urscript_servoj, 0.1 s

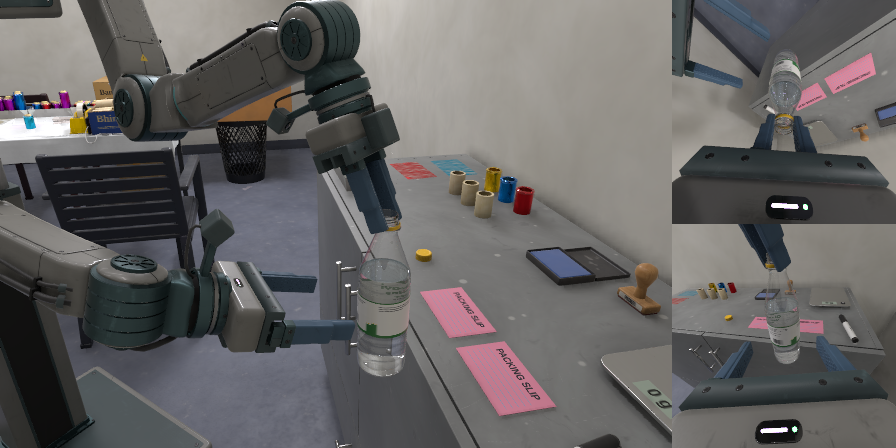R joints 26 -12 58 62 -53 96, 719 58 137, 48 82 -31, 86 -51 0, 92. L joints 37 -12 75 -13 -88 5, 756 129 232, 41 1 -91, -3 100 -1, 25. Torso joints 915. Camera 992 -314 454, -51 75 -42, 83 56 -1
servoj([0.4482, -0.2064, 1.0051, 1.0756, -0.9276, 1.6669]) # right
rq_move(42) # right
servoj([0.6396, -0.2171, 1.3145, -0.2184, -1.5292, 0.0885]) # left
rq_move(196) # left
set_torso([0.915])

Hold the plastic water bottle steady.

servoj([0.4785, -0.2221, 0.9485, 1.0782, -0.9026, 1.6468]) # right
rq_move(51) # right
servoj([0.6387, -0.2172, 1.3190, -0.2183, -1.5307, 0.0878]) # left
rq_move(207) # left
